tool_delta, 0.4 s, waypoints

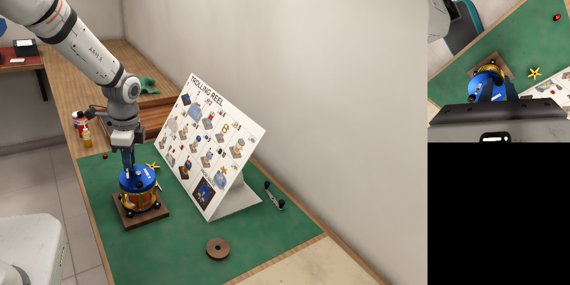R -194 516 648, 0 100 0, 1 0 100, 25. Base. Camera 1450, 4 55 83, 100 -7 0

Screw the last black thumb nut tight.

R500500500500500500475
